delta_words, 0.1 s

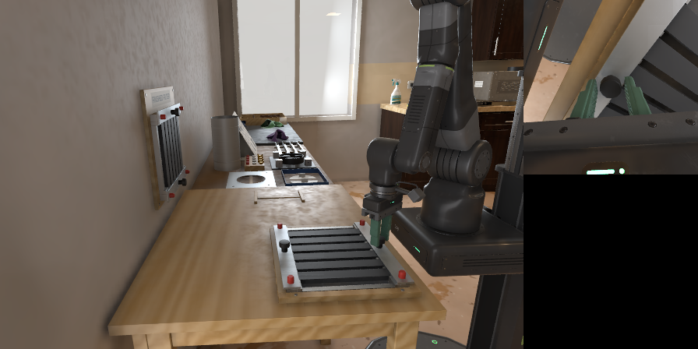R 295 412 771, 0 100 0, -77 0 -64, 35. Base. Camera 464, -1 29 96, 100 3 0

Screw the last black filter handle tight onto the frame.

R right 0 ccw 26 B500500500
